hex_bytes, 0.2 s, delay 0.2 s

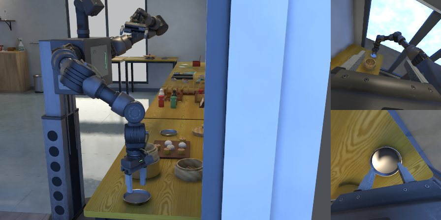R -110 585 1125, 0 100 0, -61 0 -79, 63. L -162 47 1703, -3 29 -96, -99 -14 -1, 110. Camera 1382, 0 25 97, 100 0 0

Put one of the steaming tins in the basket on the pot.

80C7FC8508008008006E58008007FF800800800000
